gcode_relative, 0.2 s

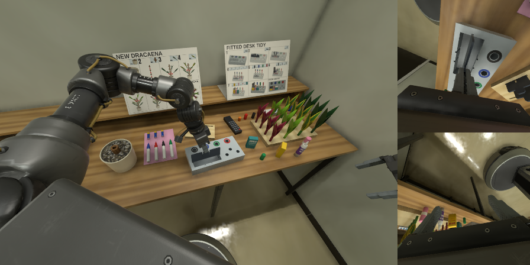R 559 -453 132, 0 42 -91, -100 0 0, 110. L 488 144 106, 1 -32 -95, 74 64 -21, 3. Base. Head 22 47. Camera 124 29 627, 63 25 -73, 37 -93 0

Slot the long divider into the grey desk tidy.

T2 G91 G1 X0.5 Y0.3 Z-1.7 A0.0 B0.0 C0.0 S0.0
